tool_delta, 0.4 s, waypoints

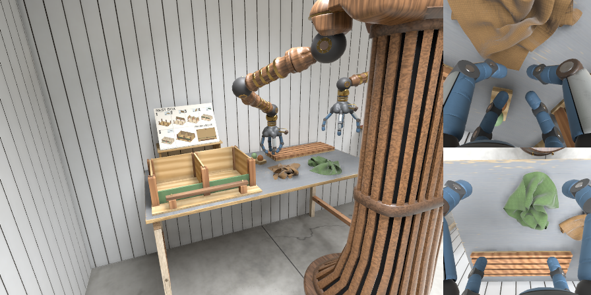R 739 405 1542, 0 100 0, -88 0 47, 180, tips 0 -99 179, 100 0 179, 0 100 179, -100 0 179. L 313 547 1614, 0 100 0, 4 0 -100, 50, tips 0 35 179, 35 0 179, 0 -35 179, -34 0 178. Base. Camera 683, -2 30 96, 100 7 0

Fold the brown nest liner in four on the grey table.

R500500500500500500501t500500500i500500500m500499499r500500500 L500500509500500532499t500500500i500500499m500500499r500500500 B500500500
